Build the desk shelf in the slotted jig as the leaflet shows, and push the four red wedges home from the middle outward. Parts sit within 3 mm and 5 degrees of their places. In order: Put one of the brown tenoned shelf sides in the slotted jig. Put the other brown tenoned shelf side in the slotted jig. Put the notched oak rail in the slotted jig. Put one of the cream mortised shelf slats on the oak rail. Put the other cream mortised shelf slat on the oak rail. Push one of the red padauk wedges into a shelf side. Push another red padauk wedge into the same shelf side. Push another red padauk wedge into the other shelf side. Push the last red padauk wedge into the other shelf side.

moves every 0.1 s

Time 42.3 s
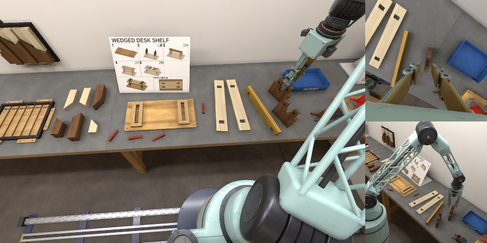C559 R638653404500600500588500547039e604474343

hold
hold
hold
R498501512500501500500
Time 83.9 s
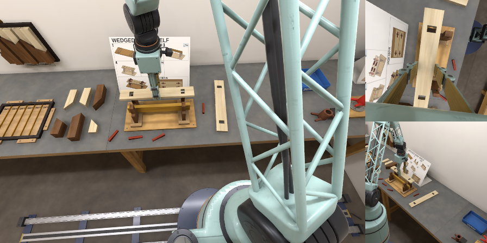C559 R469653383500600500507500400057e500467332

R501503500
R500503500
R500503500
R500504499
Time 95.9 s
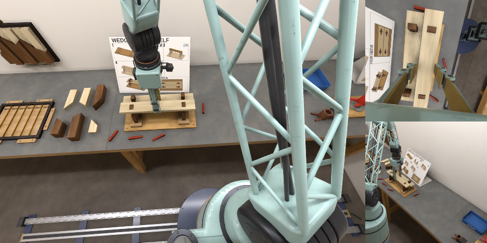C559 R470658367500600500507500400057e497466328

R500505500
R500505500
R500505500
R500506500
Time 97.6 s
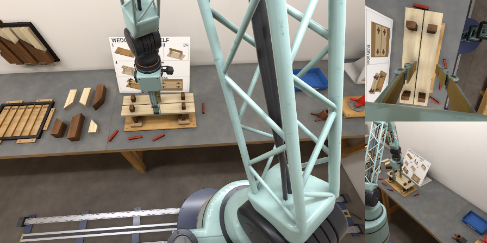C559 R470660367500600500507500400070e496468330

R500475500500500500460
R500480500500500500460
R500489500
R500495500500500499460
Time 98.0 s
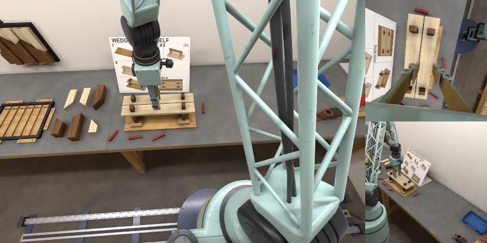C559 R470653367500600500507500400039e499463325

hold
hold
hold
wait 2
B500500501
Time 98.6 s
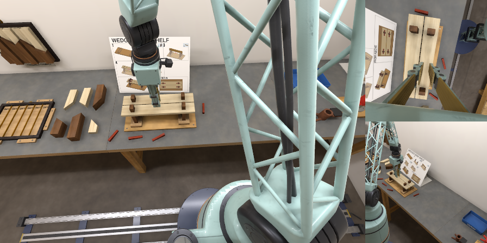C559 R470653367501600500507500400020e499463324

B500496508
B500490520
B500482535
B499475549
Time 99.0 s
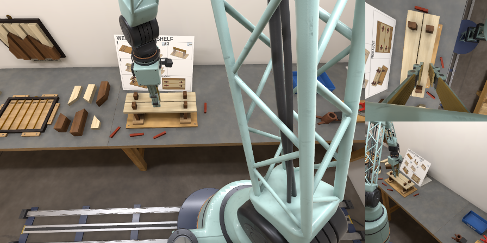C559 R470653367501600500507500400020e499463324

B498469561
R501500499500500501500 B497464569
B495462574
B492462575
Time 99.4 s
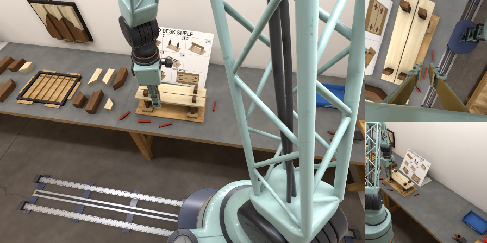C559 R470653367501600500507500400020e499463324

B490464574
B489467569
B489471561
B490477550
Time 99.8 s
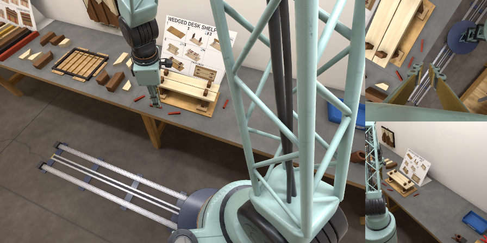C559 R470653367501600501507501400020e499463325

B492483537
B495490523
hold
hold
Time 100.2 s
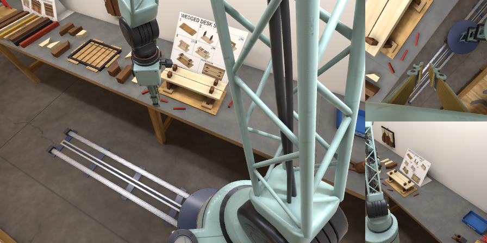C559 R470653367501600501507501400020e499463324

hold
hold
hold
R510506505
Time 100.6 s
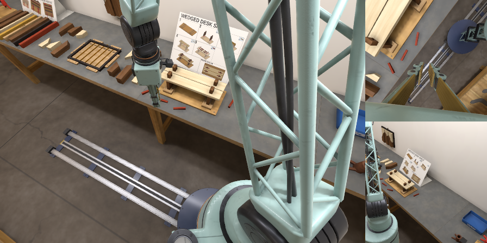C559 R470653367500600500507500400020e499463325

R521513511500501500500
R533521518500503500500
R540525521500504500500
R544528523500504500500
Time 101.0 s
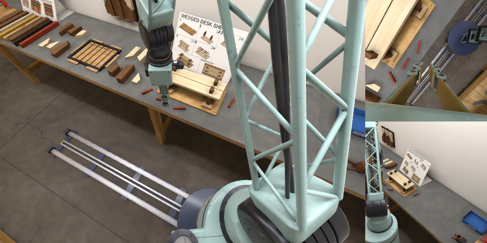C559 R482661374500600500504500400020e504467335

R543528523501504499500
R537526519501503499500
R531525516501502499500
R524523512
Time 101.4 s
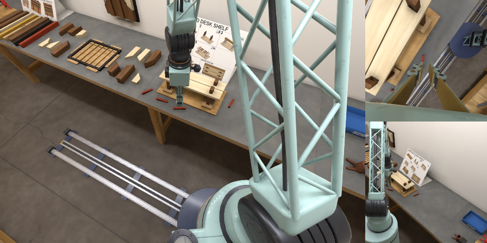C559 R497672383499600499499499400020e512475350

R517522508502501498500
R509518504
R503514502
R501507500
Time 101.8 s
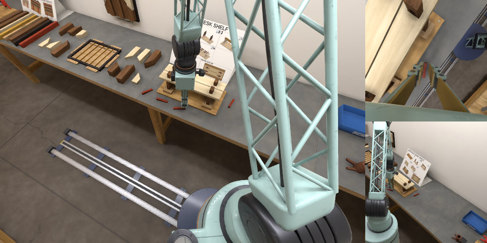C559 R502680385500600500498500400020e513481357

hold
R500500500
R500500500500500500500
hold
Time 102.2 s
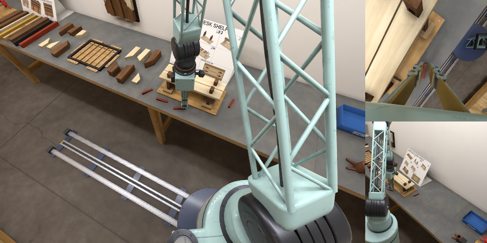C559 R502681385500600500499500400020e512482357

hold
R499506500
R499513500
R499517501
